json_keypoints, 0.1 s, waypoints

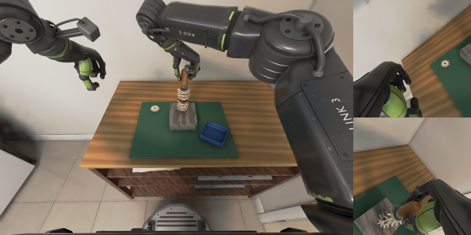R 554 -30 1074, 0 0 -100, 36 -93 0, 26, tips 14 25 125, 24 66 125, 7 66 125, -10 40 66, -22 39 60. L 451 241 1110, 0 1 -100, -100 0 0, 18, tips 17 -24 106, 17 -70 107, 6 -44 74, -10 -40 66, -22 -40 59. Base. Head 0 49. Camera 101 4 1349, 66 0 -75, 0 -100 0
{"right": {"points": [553.4, -30.7, 1194.0, 545.4, -9.1, 1074.0, 561.8, -51.8, 1074.0], "thumb": [14.4, 25.3, 124.5], "index": [24.0, 66.2, 125.4], "middle": [6.5, 65.9, 125.1], "ring": [-10.3, 39.9, 65.8], "little": [-21.6, 38.9, 59.5]}, "left": {"points": [451.5, 240.3, 1230.1, 432.3, 241.0, 1110.2, 470.0, 241.0, 1110.1], "thumb": [16.8, -24.0, 106.3], "index": [17.1, -69.8, 107.4], "middle": [6.3, -43.8, 74.4], "ring": [-9.8, -40.2, 66.1], "little": [-21.5, -39.6, 59.4]}, "base": [0.0, 0.0, 0.000], "head": [-0.002, 0.849]}

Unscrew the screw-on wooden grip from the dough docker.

{"right": {"points": [554.1, -31.6, 1193.0, 545.2, -20.8, 1073.0, 563.3, -42.1, 1073.0], "thumb": [16.4, 40.0, 120.4], "index": [22.8, 61.9, 123.5], "middle": [6.5, 62.2, 122.8], "ring": [-10.3, 40.9, 63.8], "little": [-20.5, 39.9, 57.5]}, "left": {"points": [451.8, 239.8, 1230.1, 432.1, 239.7, 1110.1, 471.1, 239.7, 1110.1], "thumb": [16.1, -23.2, 106.9], "index": [17.0, -69.8, 107.3], "middle": [6.3, -43.9, 73.6], "ring": [-9.8, -40.2, 66.4], "little": [-21.3, -39.6, 58.9]}, "base": [-0.2, 0.2, 0.000], "head": [0.016, 0.834]}
